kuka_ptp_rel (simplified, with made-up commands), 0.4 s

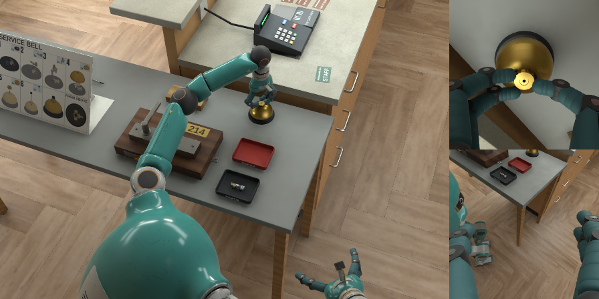R joints 6 92 81 105 -35 93 -124, 344 -323 271, 28 78 -56, 96 -26 11, 126, tips 0 -75 146, 12 74 147, -12 74 147. L joints 119 70 -65 56 -90 105 -166, 641 392 57, 1 -1 -100, -100 0 -1, 15, tips 0 18 129, 12 -17 131, -12 -11 130. Torso joints 302. Base. Camera -147 -720 1520, 30 54 -79, 84 -54 -5

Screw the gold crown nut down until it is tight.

L: PTP_REL {A1 -0.09, A2 0.00, A3 0.04, A4 0.04, A5 -0.04, A6 -0.08, A7 4.74}
L: GRIP(17.2)
L: SET_thumb({thumb_x 0.0, thumb_y 8.7, thumb_z 3.2})
L: SET_index({index_x 0.0, index_y -9.6, index_z 3.6})
L: SET_middle({middle_x 0.0, middle_y -6.8, middle_z 2.8})
